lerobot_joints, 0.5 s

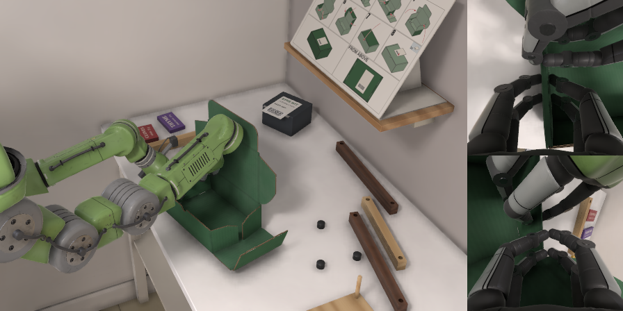R joints -17 41 25 34 66 -102 -40, 655 120 90, 6 60 -80, -2 80 60, 0, tips 19 -1 141, 18 13 147, -18 11 147, -18 -4 143. L joints -7 -29 84 46 25 -78 118, 603 119 46, 57 -12 -81, -5 -99 11, 5, tips 19 10 144, 18 -10 144, -18 -9 144, -18 15 144. Torso joints 700. Base. Camera -39 -1045 1125, 46 66 -59, 82 -57 0
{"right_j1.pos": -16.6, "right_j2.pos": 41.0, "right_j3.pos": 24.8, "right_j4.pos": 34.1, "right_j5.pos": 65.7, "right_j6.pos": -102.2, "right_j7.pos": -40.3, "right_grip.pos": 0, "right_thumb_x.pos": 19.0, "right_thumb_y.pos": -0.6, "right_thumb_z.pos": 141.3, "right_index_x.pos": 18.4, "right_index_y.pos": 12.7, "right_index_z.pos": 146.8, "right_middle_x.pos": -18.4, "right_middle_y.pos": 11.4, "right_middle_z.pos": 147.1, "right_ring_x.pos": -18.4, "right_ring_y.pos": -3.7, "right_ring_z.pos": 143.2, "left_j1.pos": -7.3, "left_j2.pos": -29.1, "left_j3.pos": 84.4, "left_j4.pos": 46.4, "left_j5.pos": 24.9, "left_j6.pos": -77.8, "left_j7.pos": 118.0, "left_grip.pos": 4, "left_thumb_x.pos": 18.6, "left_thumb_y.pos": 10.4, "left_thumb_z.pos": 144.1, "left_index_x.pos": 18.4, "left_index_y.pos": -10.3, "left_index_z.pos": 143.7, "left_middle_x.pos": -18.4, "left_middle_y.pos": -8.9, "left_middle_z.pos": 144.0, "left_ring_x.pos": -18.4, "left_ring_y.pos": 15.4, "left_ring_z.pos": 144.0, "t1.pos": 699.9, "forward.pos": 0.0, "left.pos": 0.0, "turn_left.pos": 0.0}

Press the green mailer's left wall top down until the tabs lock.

{"right_j1.pos": -16.9, "right_j2.pos": 41.4, "right_j3.pos": 22.7, "right_j4.pos": 33.5, "right_j5.pos": 64.0, "right_j6.pos": -99.9, "right_j7.pos": -42.1, "right_grip.pos": 28, "right_thumb_x.pos": 16.0, "right_thumb_y.pos": -40.4, "right_thumb_z.pos": 152.3, "right_index_x.pos": 18.4, "right_index_y.pos": 11.4, "right_index_z.pos": 147.0, "right_middle_x.pos": -18.4, "right_middle_y.pos": 11.1, "right_middle_z.pos": 147.1, "right_ring_x.pos": -18.4, "right_ring_y.pos": -24.5, "right_ring_z.pos": 150.9, "left_j1.pos": -7.4, "left_j2.pos": -28.9, "left_j3.pos": 84.5, "left_j4.pos": 46.2, "left_j5.pos": 25.2, "left_j6.pos": -78.3, "left_j7.pos": 118.1, "left_grip.pos": 0, "left_thumb_x.pos": 18.7, "left_thumb_y.pos": -0.1, "left_thumb_z.pos": 139.5, "left_index_x.pos": 17.4, "left_index_y.pos": 4.3, "left_index_z.pos": 137.2, "left_middle_x.pos": -19.4, "left_middle_y.pos": 4.5, "left_middle_z.pos": 138.7, "left_ring_x.pos": -19.4, "left_ring_y.pos": 7.9, "left_ring_z.pos": 140.6, "t1.pos": 698.8, "forward.pos": 0.0, "left.pos": 0.0, "turn_left.pos": 0.0}
